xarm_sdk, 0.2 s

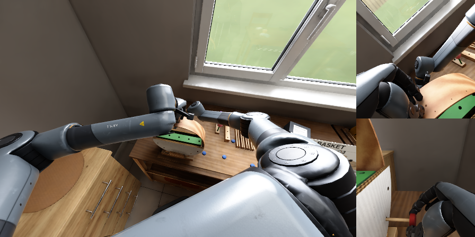R 556 -153 85, -34 52 -79, 76 64 9, 7, tips 17 31 123, 25 63 124, 6 45 63, -14 43 57. L 431 -160 330, 0 0 -100, -73 68 0, 6, tips 17 -35 123, 24 -58 124, 6 -58 124, -13 -40 67. Base. Head -22 51. Camera 119 -28 744, 59 -24 -77, -38 -93 0
right.set_servo_cartesian([555.7, -152.9, 85.1, 173.4, -37.7, 134.0])
right.set_gripper_position(60)
right.move_thumb(16.6, 30.9, 123.1)
right.move_index(25.0, 63.1, 124.3)
right.move_middle(5.6, 45.2, 63.5)
right.move_ring(-13.6, 43.0, 56.6)
left.set_servo_cartesian([431.4, -160.3, 330.1, 179.9, -0.3, -132.8])
left.set_gripper_position(50)
left.move_thumb(17.0, -35.4, 123.0)
left.move_index(24.5, -57.6, 124.2)
left.move_middle(5.6, -57.6, 124.3)
left.move_ring(-13.1, -39.9, 66.7)
base.move(0.0, 0.0, 0.0)
head.move(-22.1, 50.7)

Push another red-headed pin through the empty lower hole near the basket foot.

right.set_servo_cartesian([539.1, -140.8, 85.0, 173.4, -37.9, 134.0])
right.set_gripper_position(0)
right.move_thumb(21.1, 51.3, 116.2)
right.move_index(23.1, 43.6, 116.9)
right.move_middle(5.6, 45.3, 63.5)
right.move_ring(-13.4, 42.6, 56.6)
left.set_servo_cartesian([431.3, -160.3, 321.8, 179.7, -0.1, -132.8])
left.set_gripper_position(68)
left.move_thumb(18.7, -33.3, 123.7)
left.move_index(24.2, -58.1, 124.4)
left.move_middle(5.6, -57.7, 124.3)
left.move_ring(-13.1, -39.9, 66.8)
